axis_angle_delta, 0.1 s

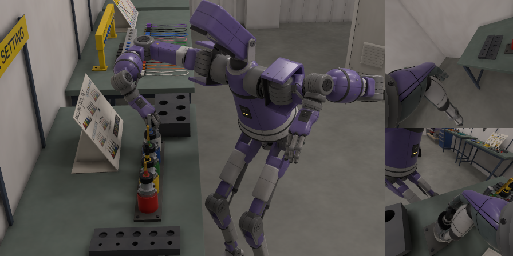R 325 -283 157, -35 -15 -92, 3 98 -18, 55, tips 15 11 125, 24 81 126, 7 82 126, -10 42 58. L 335 429 323, 1 0 -100, -99 -17 -1, 96, tips 15 12 123, 21 -106 124, 4 -106 125, -13 -107 122. Base. Camera 1569 1148 1217, -62 -60 -50, -69 73 -1

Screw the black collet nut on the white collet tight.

right position: 0.0 0.0 0.1; rotation: 0.00 0.00 1.00 27.5; gripper: 5.4; thumb: 0.0 0.1 0.0; index: -0.1 0.0 0.0; middle: 0.0 0.0 0.0; ring: 0.0 -0.1 0.6
left position: 0.0 0.0 -0.1; rotation: -0.76 0.58 -0.30 0.1
base: 0.0 0.0 0.0
